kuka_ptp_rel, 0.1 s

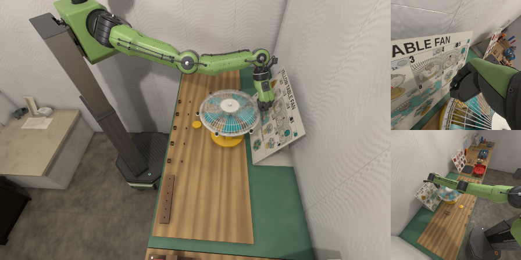R joints 52 51 34 -89 70, 445 -705 208, 3 12 -99, -38 -92 -12, 5, tips 15 35 124, 24 57 126, 6 54 125, -10 43 56. Torso joints 820. Base. Camera -168 -1028 887, 35 50 -79, 76 -64 -7

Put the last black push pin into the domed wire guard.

PTP_REL {A1 -0.08, A2 0.02, A3 0.15, A4 -0.11, A5 0.03}
GRIP(11.2)
SET_thumb({thumb_x 0.0, thumb_y -1.2, thumb_z -0.1})
SET_index({index_x 1.0, index_y 1.4, index_z 0.1})
SET_middle({middle_x 0.0, middle_y 2.1, middle_z 0.0})
